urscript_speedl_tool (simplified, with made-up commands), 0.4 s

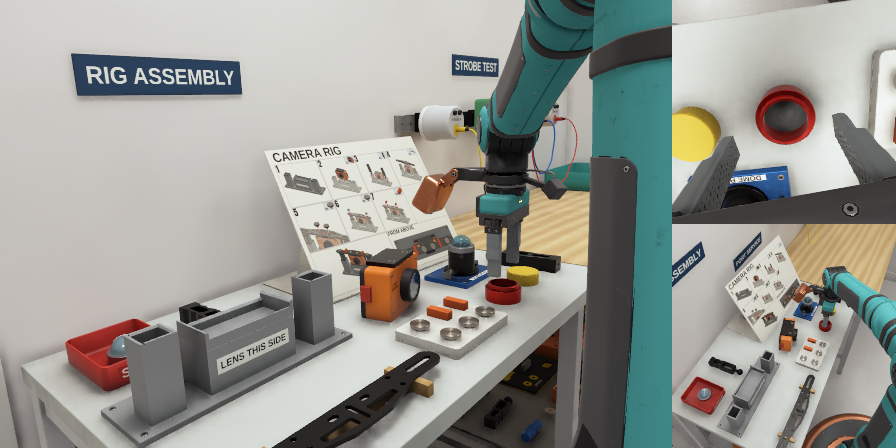R 272 258 829, 0 100 0, -60 0 -80, 80. Camera 323, -1 21 98, 100 5 0

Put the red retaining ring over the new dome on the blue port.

speedl(in_tool([0.002, 0.003, 0.057, 0.00, 0.00, 0.00]), a=5)
rq_move(69)
